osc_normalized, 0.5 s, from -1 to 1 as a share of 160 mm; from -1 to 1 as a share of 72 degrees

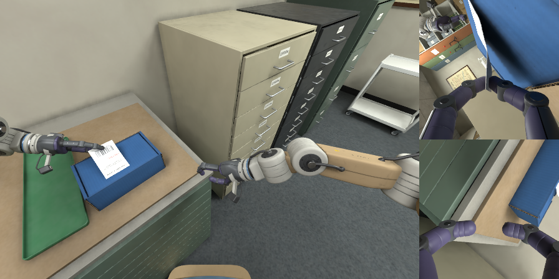R 394 16 70, 25 74 -62, 1 64 77, 29, tips 0 -23 130, 0 23 131. L 458 365 139, 18 -93 -33, 42 37 -83, 0, tips 0 6 145, 0 -6 146. Base. Head 0 46. Camera 98 2 554, 69 0 -72, 0 -100 0

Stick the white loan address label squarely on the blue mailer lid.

[-0.003, 0.001, 0.001, 0.000, 0.000, 0.000, 0.53, 0.000, 0.000, 0.000, 0.000, 0.000, 0.000, -0.040, -0.027, -0.023, 0.179, -0.191, -0.001, 1.00, 0.000, 0.060, 0.019, 0.000, -0.089, 0.032, 0.000, 0.000, 0.000, 0.000, 0.000]
